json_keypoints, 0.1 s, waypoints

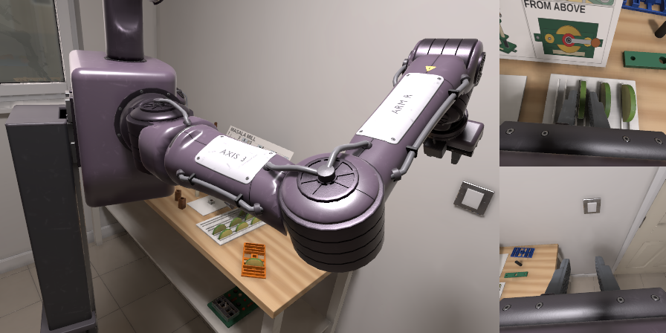R 618 -364 529, 75 23 -62, 30 -96 0, 37. L 529 265 38, 59 17 -79, 26 -96 0, 17. Base. Camera -41 -695 721, 47 79 -40, 88 -47 10
{"right": {"points": [527.9, -392.1, 603.0, 609.5, -337.0, 528.7, 626.4, -391.3, 528.7]}, "left": {"points": [457.7, 245.3, 132.1, 534.0, 247.3, 37.7, 524.2, 283.1, 37.8]}, "base": [0.0, 0.0, 0.000]}

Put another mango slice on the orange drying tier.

{"right": {"points": [529.1, -392.6, 603.8, 609.5, -337.0, 528.5, 626.9, -391.2, 528.6]}, "left": {"points": [458.4, 248.0, 133.2, 533.1, 252.8, 38.5, 526.2, 279.1, 38.3]}, "base": [0.2, -0.3, 0.000]}
